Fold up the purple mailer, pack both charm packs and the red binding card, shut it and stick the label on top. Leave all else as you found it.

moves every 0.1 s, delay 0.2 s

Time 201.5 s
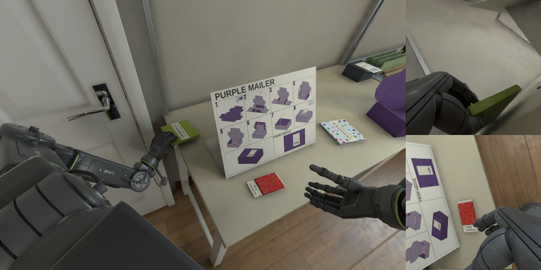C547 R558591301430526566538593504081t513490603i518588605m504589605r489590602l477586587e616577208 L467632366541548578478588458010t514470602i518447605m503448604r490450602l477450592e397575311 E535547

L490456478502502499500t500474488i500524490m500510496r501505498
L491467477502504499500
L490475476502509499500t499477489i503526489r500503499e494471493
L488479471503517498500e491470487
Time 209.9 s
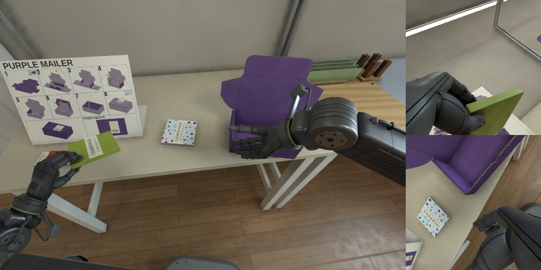C550 R517590322406526524531593522081t513490603i518588605m504589605r489590602l477586587e613576270 L409609315531544585486590459009t513470603i515449605m503450605r490452601l477452592e369544248 E506550

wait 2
L520499500500507500500
L542500502499514501500
L563502505499522501500
L572504506499525502500
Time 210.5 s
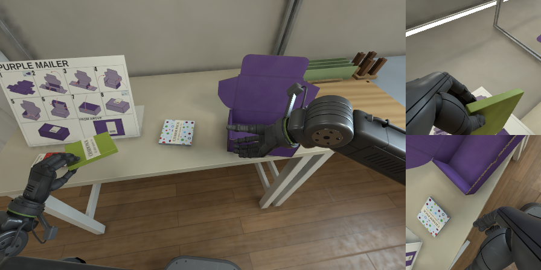C550 R517590323406526523531593522081t513490603i518588605m504589605r489590602l477586587e613576271 L412609314533544583484590459009t513470603i515449605m503450605r490452601l477452592e369545248 E505550

L571507506499525501500
L563510505499522501500t498474487i501524488r500503499
L549513504499517501500
L535517503499512501500
